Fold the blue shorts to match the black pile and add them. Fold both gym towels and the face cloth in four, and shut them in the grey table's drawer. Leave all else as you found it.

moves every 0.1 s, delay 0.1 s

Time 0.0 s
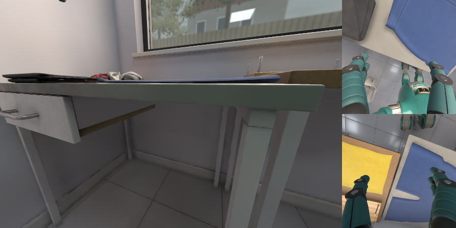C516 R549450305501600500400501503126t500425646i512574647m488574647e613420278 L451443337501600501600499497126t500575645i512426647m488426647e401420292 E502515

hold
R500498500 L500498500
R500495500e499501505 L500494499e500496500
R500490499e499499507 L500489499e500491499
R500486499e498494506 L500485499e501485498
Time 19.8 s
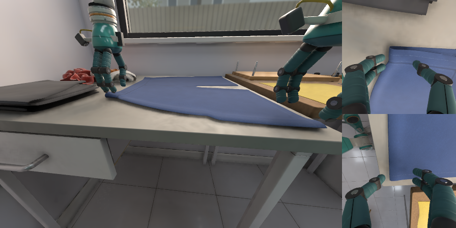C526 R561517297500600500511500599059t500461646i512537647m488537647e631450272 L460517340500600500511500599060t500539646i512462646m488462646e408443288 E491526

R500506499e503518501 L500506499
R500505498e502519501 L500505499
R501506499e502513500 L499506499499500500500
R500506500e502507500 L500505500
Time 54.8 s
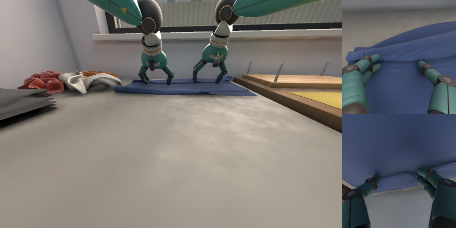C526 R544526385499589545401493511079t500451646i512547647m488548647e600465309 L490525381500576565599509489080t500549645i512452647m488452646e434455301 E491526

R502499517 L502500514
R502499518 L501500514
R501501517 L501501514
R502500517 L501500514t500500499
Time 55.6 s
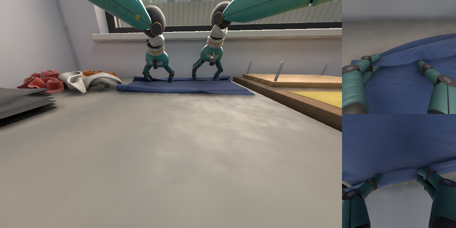C526 R545525400499589545401493511079t500451646i512548647m488548647e591467314 L492525393500576565599509489080t500549645i512452647m488452646e443460302 E491526

R502500517 L502500515
R502500516 L502500515
R502498516 L501499515
R502496515 L501496514
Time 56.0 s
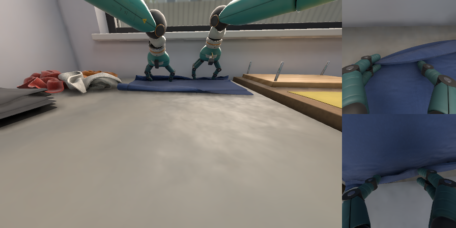C526 R546525407499589545401493511079t500451646i512548647m488548647e585468316 L493525400500576565599509489080t500549645i512452647m488452646e449464302 E491526

R501493511 L501493511
R501491507 L501491507500500500500
R501490504 L501490504
R500492503 L501491503
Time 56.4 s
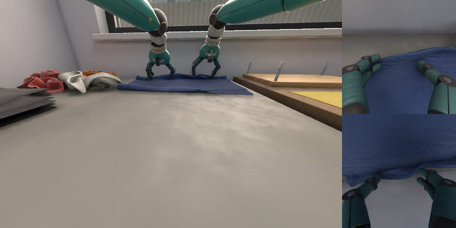C526 R547522412499589545401493511079t500451646i512548647m488548647e579468318 L493522404500576565599509489080t500549645i512452647m488452646e456467302 E491526

hold
R500499501 L500499501
hold
hold
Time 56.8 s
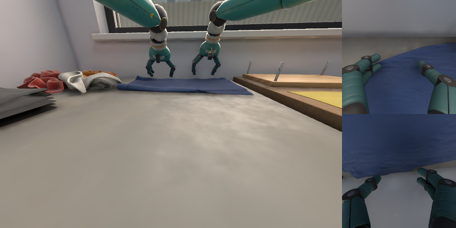C526 R547520413499589546401493511079t500451646i512548647m488548647e578467318 L493520405500576565599509489080t500549645i512452647m488452646e458467302 E491526

hold
hold
hold
R502495497e505493499 L500495497499500499500
R505490493499500499500 L501490494497500498500
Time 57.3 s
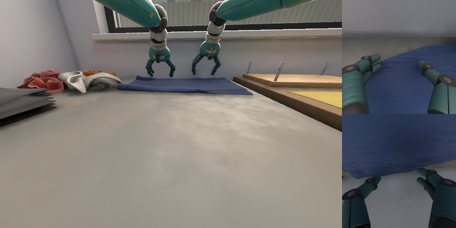C526 R547520413499589546401493511079t500451646i512548647m488548647e578467318 L493520405500576565599509489080t500549645i512452647m488452646e458467301 E491526

R507483489498500498500 L503484491495500497500
R509481485497500498500 L504482488494499497500
R511475482496500498500 L505476485493499497500
R513472478495500497500 L506476482491500497500
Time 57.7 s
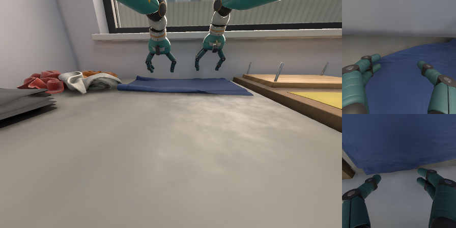C526 R551513408502590543401496512079t500451646i512548647m488548647e583463316 L494513401503581559599504489080t500549645i512452647m488452646e455462302 E491526

R514472475495499498500 L508479479490500498500
R515475473495499499500 L509484477490500499500
R516476472494500500500 L510487476490500500500
R515477472494500501500 L510490476490500500500
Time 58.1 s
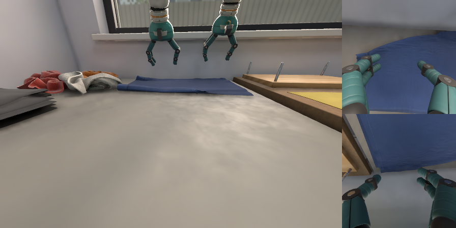C526 R557501397504593537401500511079t500451646i512548647m488548647e592456312 L498505391505588547599500489080t500549645i512452647m488452646e453455301 E491526

R515478471494500501500e520485487 L511491475490500501500
R515479470494500501500 L512492474490500501500
R515480469494500501500 L513492473490500501500
R515480468493500501500 L513493473490500501500
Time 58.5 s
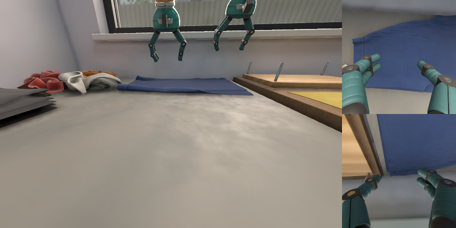C526 R563492384502596529401499511079t500451646i512548647m488548647e602450306 L503501380504594534599500489080t500549645i512452647m488452646e455451300 E491526

R515482468493500500500 L514494472490500501500
R514483468493500500500 L514495472490500501500
R514485467493500501500 L515496471490500501500
R514486467493500501500 L515497471490500501500
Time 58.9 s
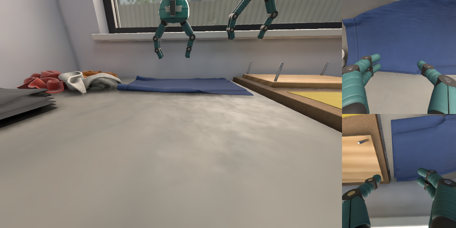C526 R569484370502598520401500511079t500451646i512548647m488548647e610447300 L508499367503598520599500489080t500549645i512452647m488452646e457448299 E491526

R513488470494500501500e514492485 L514498474491500501500
R510491475494500500500 L512499478493500501500
R508494480495500500500 L509499483494500501500
R505496486497500501500 L506500488495500501500
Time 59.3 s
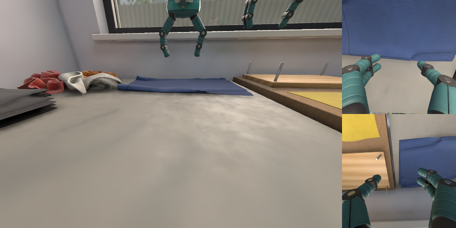C526 R574479357501599511401500511079t500451646i512548647m488548647e616444293 L514498356501600508599500489080t500549645i512452647m488452646e460447299 E491526

R503498493 L503500494
R501500498499500500500
L500500500
hold
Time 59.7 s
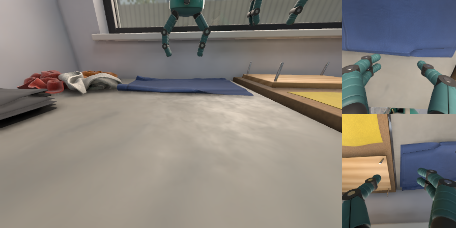C526 R576479354500600509401499511079t500451646i512548647m488548647e618444291 L515498354500600505599500489080t500549645i512452647m488452646e462447298 E491526

L500501500
L501504501
L503509503499500500500
L505515506498500500500
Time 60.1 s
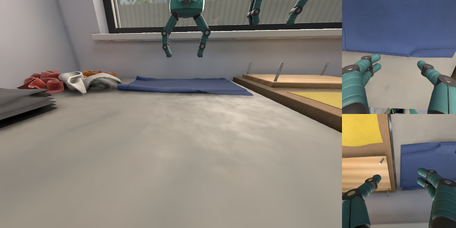C526 R576479354501600509401500511079t500451646i512548647m488548647e618444292 L515499354500600505599500489080t500549645i512452647m488452646e462447298 E491526

L505520507498500500500
L506525507498500500500
L506529508498500500500
L505531506
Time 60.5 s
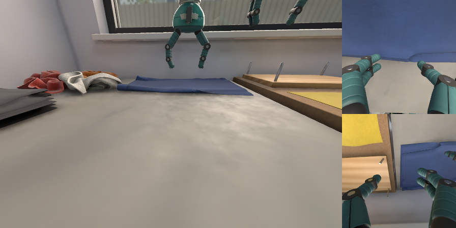C526 R576479354501600509401500511079t500451646i512548647m488548647e618444292 L518509357500600501599500489080t500549645i512452647m488452646e470453297 E491526

R500500500 L503531504499500500500
L501528503
L501524501
L500517500
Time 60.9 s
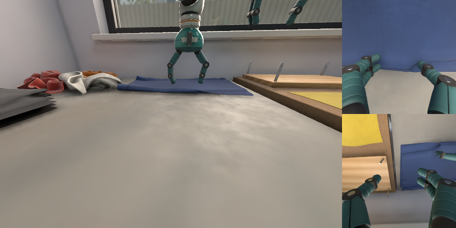C526 R576479354501600509401500511079t500451646i512548647m488548647e618444292 L519521359501600500599499489080t500549645i512452647m488452646e480463294 E491526

L501513500
L500506501
hold
hold
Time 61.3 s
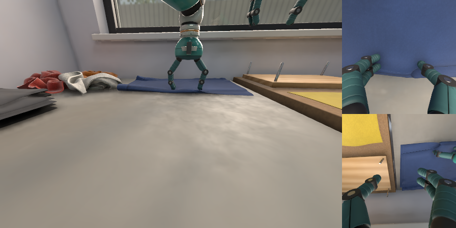C526 R576479354501600509401499511079t500451646i512548647m488548647e618444292 L519526359500600500599500489080t500549645i512452647m488452646e481466294 E491526

hold
L500501500
L500502500
L500504500
L500504500
L500505500
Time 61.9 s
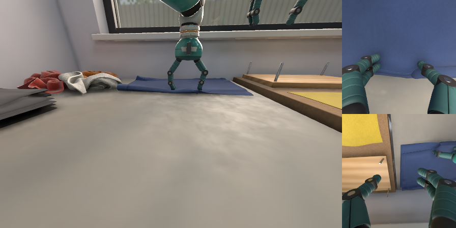C526 R576479354501600509401500511079t500451646i512548647m488548647e618444292 L519526359500600500599500489080t500549645i512452646m488452646e480466294 E491526

hold
L500504500t500500501m500500501
hold
hold
hold
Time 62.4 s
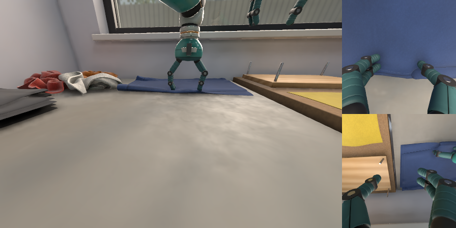C526 R576479354501600509401500511079t500451646i512548647m488548647e618444292 L519526359500600500599500489080t500549646i512452646m488452647e480466295 E491526

Lt500495500i500505500m500505500
hold
L500504500i500506500
Li500506500m500505500
Lt500497500m500505501
Lt500497500i500505501m500505501
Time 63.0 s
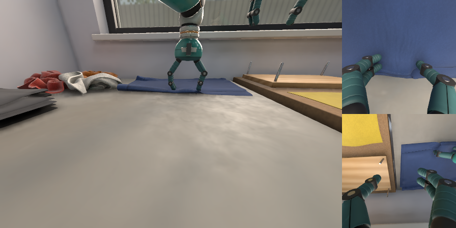C526 R576479354501600509401500511079t500451646i512548647m488548647e618444292 L519526359500600500599500489074t500547646i512456646m488455646e480466295 E491526

Lt500496500i500505501m500505501
Lt500496500i500505500m500505500
Lt500495500i500505500m500505500
Lt500495500i500505500m500505500
Li500505500m500505500
Lt500495500i500505500m500505500
Lt500495500i500505500m500505500
Li500505500m500505500
Lt500495500i500505500m500505500
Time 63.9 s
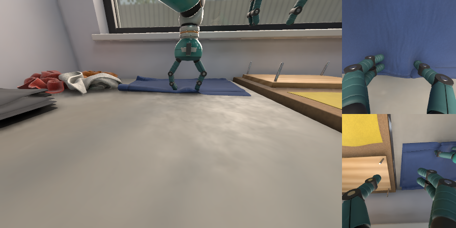C526 R576479354501600509401500511079t500451646i512548647m488548647e618444292 L519526359500600500599500489063t500541646i512461646m488461646e480466295 E491526

Lt500495500i500505500m500505500
Lt500495500i500499500m500505500
Lt500495500i500499500m500505500
Lt500495499m500505500
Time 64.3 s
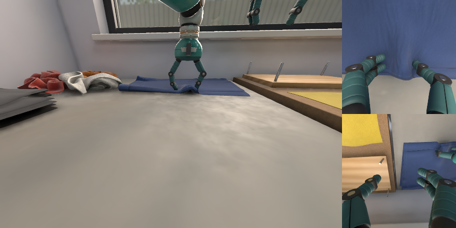C526 R576479354501600509401500511079t500451646i512548647m488548647e618444292 L519526359500600500599500489057t500537646i512463646m488464646e480466295 E491526

Lt500495499
Lt500495499m500505500
Lt500495500
Lm500500501
Lt500496500
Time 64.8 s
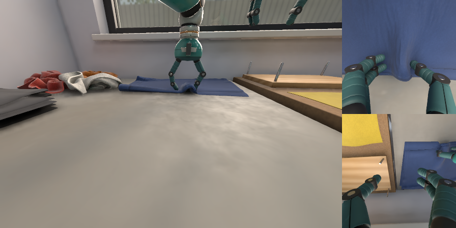C526 R576479354501600509401500511079t500451646i512548647m488548647e618444292 L519526359500600500599500489052t500532645i512462646m488465646e480466295 E491526

Lt500495500
L501504500
Lt500495500
Lt500495500m500501500
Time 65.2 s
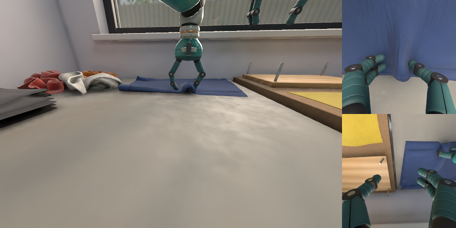C526 R576479354501600509401500511079t500451646i512548647m488548647e618444292 L519526359500600500599500489049t500529645i512462646m488464647e480466295 E491526

Lt500495500
Lt500495500
Lt500495500
Lt500495500
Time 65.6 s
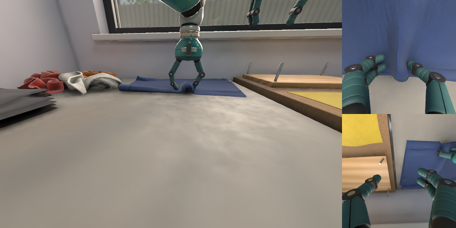C526 R576479354501600509401500511079t500451646i512548647m488548647e618444292 L519526359500600500599500489045t500525646i512462646m488464647e481466294 E491526

Lt500495500
Lt500495500m500501500
Lt500495500
Lt500494500
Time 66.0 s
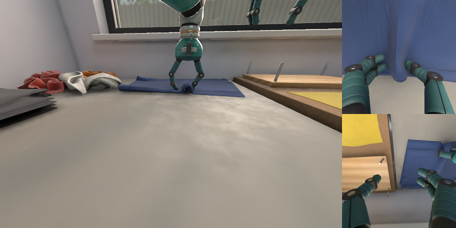C526 R576479354501600509401500511079t500451646i512548647m488548647e618444292 L519526359500600500599500489041t500520646i512462646m488464647e481466294 E491526

L500504500t500494500
Lt500494500m500501500
Lt500494500
Lt500494499
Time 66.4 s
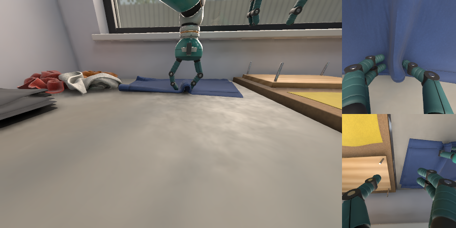C526 R576479354501600509401499511079t500451646i512548647m488548647e618444292 L519526359500600500599500489035t500515646i512461646m488464647e480466295 E491526

Lt500494499
Lt500494500
L500503500
Lt500495500
